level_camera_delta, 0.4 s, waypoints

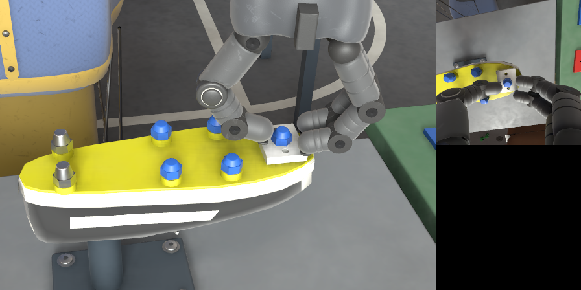R 76 392 515, 0 100 0, 100 0 -1, 21, tips 0 -23 159, 15 22 160, -15 20 160. Camera 568, 2 61 79, 100 -4 0

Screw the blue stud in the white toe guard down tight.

R500458500500500500515t500492500i500508499m500510500
